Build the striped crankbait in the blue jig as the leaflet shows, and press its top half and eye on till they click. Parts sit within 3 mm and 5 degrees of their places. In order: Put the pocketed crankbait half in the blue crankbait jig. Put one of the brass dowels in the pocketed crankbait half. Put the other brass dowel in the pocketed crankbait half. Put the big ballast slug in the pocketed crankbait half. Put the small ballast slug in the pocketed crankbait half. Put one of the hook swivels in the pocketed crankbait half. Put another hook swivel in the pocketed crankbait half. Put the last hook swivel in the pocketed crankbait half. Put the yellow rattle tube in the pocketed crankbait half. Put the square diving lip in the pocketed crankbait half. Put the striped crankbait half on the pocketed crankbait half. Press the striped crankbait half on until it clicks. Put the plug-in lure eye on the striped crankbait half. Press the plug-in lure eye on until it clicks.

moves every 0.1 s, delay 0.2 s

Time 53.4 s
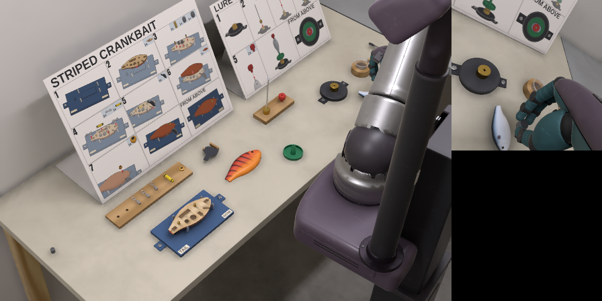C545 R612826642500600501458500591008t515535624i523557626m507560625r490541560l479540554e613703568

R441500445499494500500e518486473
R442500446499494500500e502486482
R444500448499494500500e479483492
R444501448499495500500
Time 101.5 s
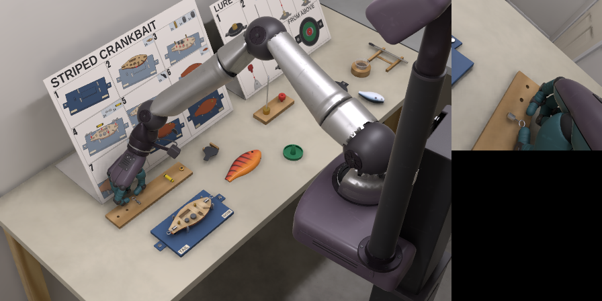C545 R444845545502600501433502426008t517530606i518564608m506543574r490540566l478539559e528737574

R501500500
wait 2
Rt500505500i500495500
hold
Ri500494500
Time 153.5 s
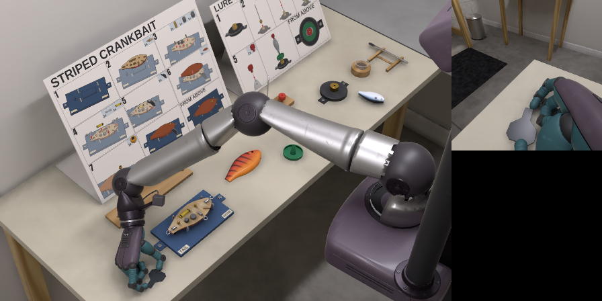C545 R463847485551582473453500412029t516516608i516576608m506544570r490540562l479539555e521759535

hold
Rm500500497r500501497l500501498
hold
R502496500m500500497l500501498
R502492500501500501500m500501498r499501499l500501499
R502487501502502504500
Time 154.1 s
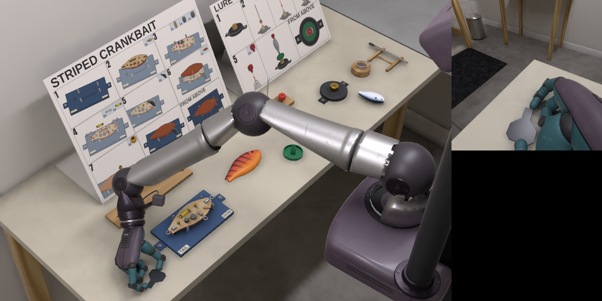C545 R463847485551582473453500412029t516516608i516576608m506544565r491541557l479540552e521759535

R504482501504505508500
R510475503507510513500t500508498m500501499r500501499l500501499
R516469506510514517500
R526469510514516520500
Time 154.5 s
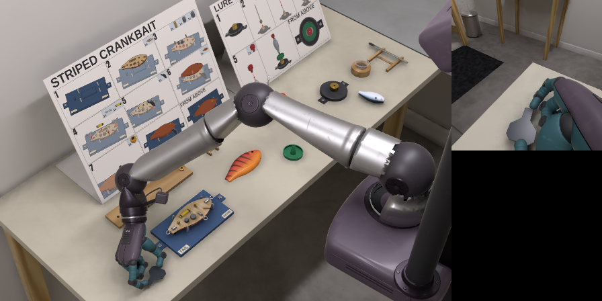C545 R464843485544586474449500414030t516516608i516576608m506545563r490542557l478541551e524750539

R534473514516518521500
R541481517518518521500
R544488518519519520500
R545494519520519519500
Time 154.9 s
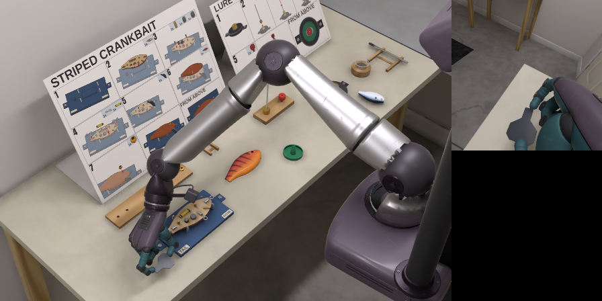C545 R471834490519597483434500425030t516516608i516576608m506545563r490542556l478542551e538727548

R543497521521519518500
R541498523522519518500
R538499526523519517500
R534499529524519516500
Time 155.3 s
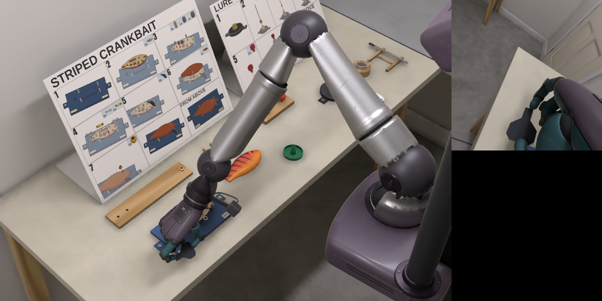C545 R483833497498600503420500440030t516516608i516576608m506545563r490542556l478542551e547711545

R529499533525519514500e488479461
R524500536526519512500
R519501539527519511500
R515501540527519510500
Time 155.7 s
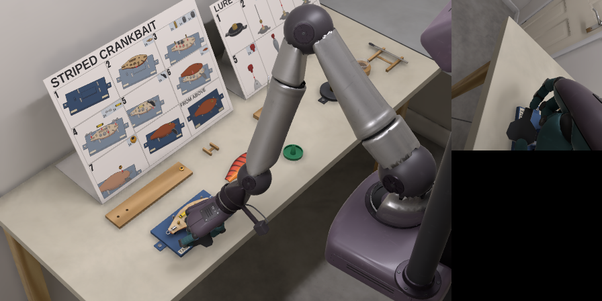C545 R493833507485594530409499458030t516516608i516576608m506545563r490542556l478542551e545703534

R511502541528519508500
R508502541528519507500
R507504539528518505500
R506504534525516503500
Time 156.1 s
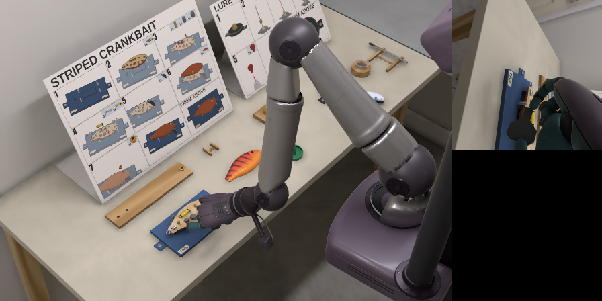C545 R496833521486580558403499478030t516516608i516576608m506545563r490542556l478542551e536706524

R505505528521514502500
R503506521516510501500
R503507515512508501500
R502507509508505500500e488518496
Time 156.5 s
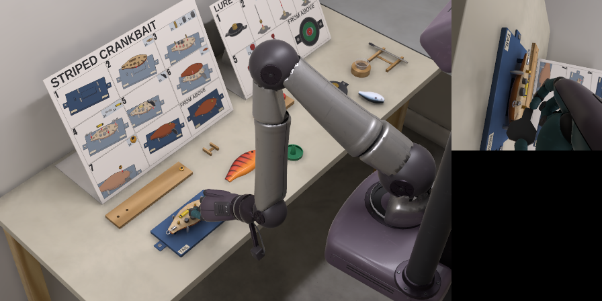C545 R498834532495563577400500493030t516516608i516576608m506545563r490542556l478542551e527714518

R501506505
R501504502
hold
R501501500501500501500
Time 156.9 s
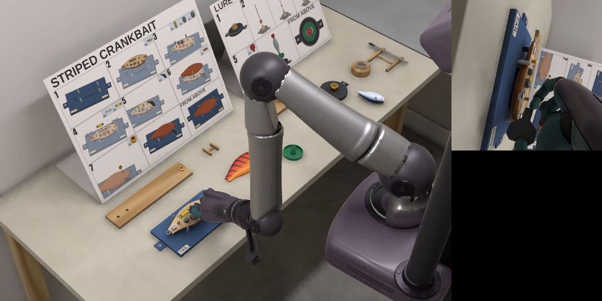C545 R498836534498558581400500498030t516516608i516576608m506545563r490542556l478542551e524718517

hold
hold
R501499500500500500500
hold
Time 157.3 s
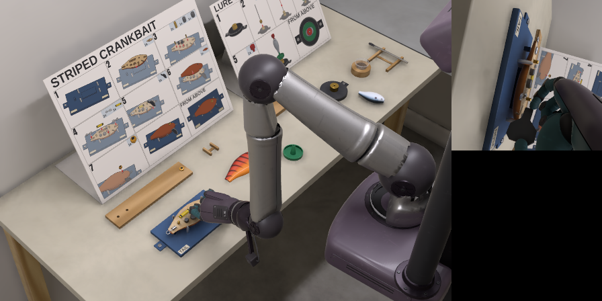C545 R498836534498557582400499498030t516516608i516576608m506545563r490542556l478542551e524719517

R500500501500501499500
R499501502500502499500
R499502502
R500502501
R501502500500501500500
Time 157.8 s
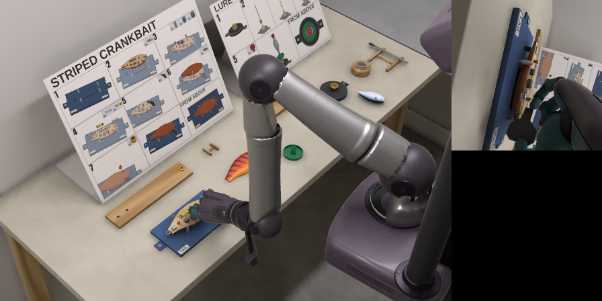C545 R498837534499557582400500499030t516516608i516576608m506545563r490542556l478542551e524719517

hold
hold
hold
R501500501501500500500
